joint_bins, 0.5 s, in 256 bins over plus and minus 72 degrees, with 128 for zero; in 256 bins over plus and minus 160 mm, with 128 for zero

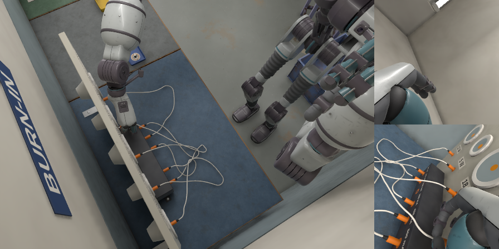R joints 115 43 -111 84 111 -34 -45, 835 -174 920, 19 -6 -98, 35 94 0, 0, tips 26 50 134, 32 67 136, 9 56 78. L joints 93 15 5 128 18 -87 6, 641 270 1645, 96 -6 -27, -27 2 -96, 119, tips 21 14 152, 30 -130 154, 6 -130 154. Torso joints 480. Base. Camera 912 285 2021, -23 -27 -94, -79 62 2

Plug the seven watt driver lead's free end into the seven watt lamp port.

131 128 125 130 126 130 130 0 128 126 130 128 130 130 128 128 128 128 128 128 128 128 128 128 255 128 128 128 128 128 128 128 128 128 128 128 128 128
